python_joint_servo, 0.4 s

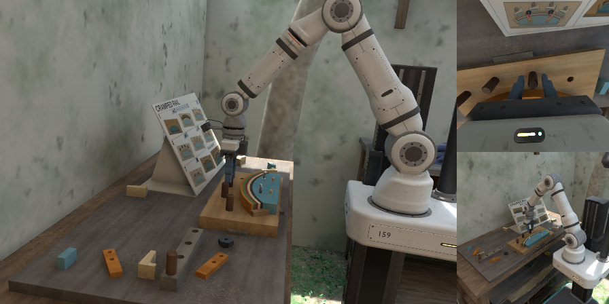R joints 90 28 113 0 40 -2, 56 -484 88, 0 1 -100, -100 -3 0, 36. Torso joints 469. Base. Camera 1165 -223 457, -94 -23 -25, -26 96 7
arm.servo_j([1.577, 0.491, 1.966, -0.002, 0.691, -0.038])
arm.gripper.move(0.036)
torso.move(0.469)
base.move(0.000, 0.000, 0.000)

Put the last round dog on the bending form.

arm.servo_j([1.578, 0.477, 1.963, -0.002, 0.708, -0.038])
